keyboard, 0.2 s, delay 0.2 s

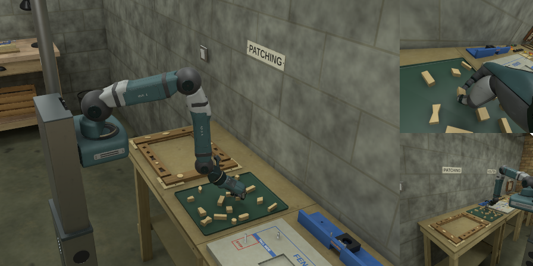R 168 1028 1416, 20 90 38, 89 0 -46, 7, tips 15 30 124, 16 59 126, 7 44 68. Base. Camera 1073, 0 46 89, 100 0 0

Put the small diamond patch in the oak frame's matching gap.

> a15 r5 w46 q5 x7
